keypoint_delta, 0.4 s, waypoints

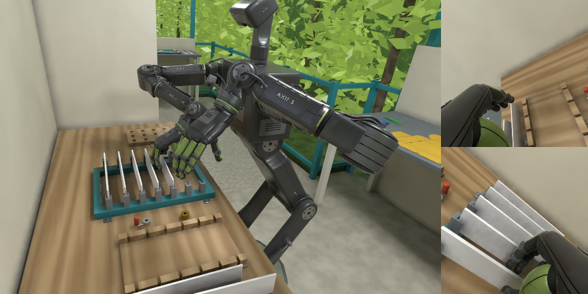R -166 512 892, -7 100 -1, -93 -7 -36, 23, tips 15 28 124, 24 66 126, 7 66 125, -10 40 65, -22 39 57. L -30 328 587, 0 100 0, 80 0 60, 96, tips 15 12 123, 21 -106 124, 4 -106 125, -13 -107 122, -28 -104 102. Base. Camera 1434, 3 43 90, 100 -7 0

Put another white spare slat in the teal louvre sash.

R499461501506500500498500496t500500500i500501500m500500500r500500501l501500502 L500500500500500500500500500
